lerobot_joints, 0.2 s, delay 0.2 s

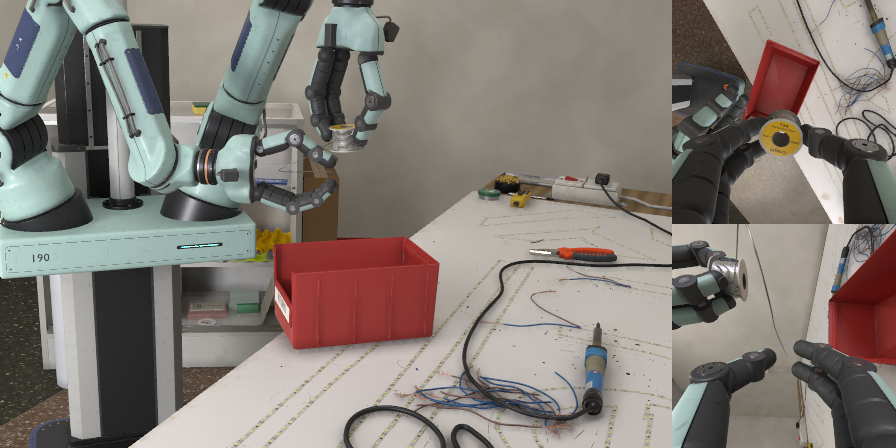R joints -48 46 -19 120 -11 -78 -147, 554 271 240, 45 89 0, 0 0 -100, 20, tips 0 -21 176, 15 21 178, -15 21 178. L joints -15 34 -14 52 -52 117 164, 660 269 330, 0 0 -100, 93 35 0, 33, tips 0 27 176, 15 -28 177, -15 -29 178. Torso joints 471. Camera 1752 -156 520, -90 34 -28, 34 94 3
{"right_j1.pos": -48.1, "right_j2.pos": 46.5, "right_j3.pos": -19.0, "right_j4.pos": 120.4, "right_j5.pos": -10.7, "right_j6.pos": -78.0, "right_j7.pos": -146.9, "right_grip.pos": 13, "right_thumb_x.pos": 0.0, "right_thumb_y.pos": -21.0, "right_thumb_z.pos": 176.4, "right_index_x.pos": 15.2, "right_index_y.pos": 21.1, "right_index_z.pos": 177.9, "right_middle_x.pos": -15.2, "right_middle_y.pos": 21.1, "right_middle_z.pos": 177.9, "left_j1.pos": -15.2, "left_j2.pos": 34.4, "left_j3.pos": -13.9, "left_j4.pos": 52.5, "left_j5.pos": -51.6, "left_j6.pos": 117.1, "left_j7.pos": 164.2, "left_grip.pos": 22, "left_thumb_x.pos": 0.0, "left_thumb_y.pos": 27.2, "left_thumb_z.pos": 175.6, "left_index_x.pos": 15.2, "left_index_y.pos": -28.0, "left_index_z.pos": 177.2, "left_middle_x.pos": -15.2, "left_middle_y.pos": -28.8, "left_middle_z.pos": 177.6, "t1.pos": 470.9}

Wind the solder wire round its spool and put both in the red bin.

{"right_j1.pos": -47.8, "right_j2.pos": 47.2, "right_j3.pos": -19.1, "right_j4.pos": 118.5, "right_j5.pos": -12.2, "right_j6.pos": -77.1, "right_j7.pos": -145.9, "right_grip.pos": 6, "right_thumb_x.pos": 0.0, "right_thumb_y.pos": -12.4, "right_thumb_z.pos": 173.4, "right_index_x.pos": 15.2, "right_index_y.pos": 13.6, "right_index_z.pos": 175.6, "right_middle_x.pos": -15.2, "right_middle_y.pos": 13.6, "right_middle_z.pos": 175.6, "left_j1.pos": -15.2, "left_j2.pos": 34.4, "left_j3.pos": -13.9, "left_j4.pos": 52.3, "left_j5.pos": -51.7, "left_j6.pos": 117.2, "left_j7.pos": 164.1, "left_grip.pos": 12, "left_thumb_x.pos": 0.0, "left_thumb_y.pos": 19.2, "left_thumb_z.pos": 173.3, "left_index_x.pos": 15.2, "left_index_y.pos": -20.9, "left_index_z.pos": 175.7, "left_middle_x.pos": -15.2, "left_middle_y.pos": -21.0, "left_middle_z.pos": 175.5, "t1.pos": 470.9}
